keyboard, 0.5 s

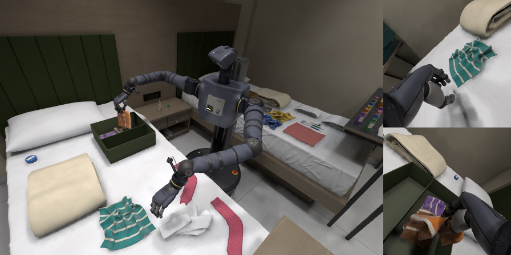R -447 654 1110, -2 100 -2, -76 -3 -65, 0, tips 5 34 123, 21 44 124, 4 52 128, -13 49 123, -27 49 110. L -79 741 456, -3 100 -3, 80 4 60, 31, tips 15 -24 125, 21 -70 125, 4 -70 125, -12 -71 121, -27 -73 109. Base. Camera 1437, 4 56 83, 100 -7 0

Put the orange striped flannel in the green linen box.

R> d1 f19 L> a8 f9 s2 i1 q1
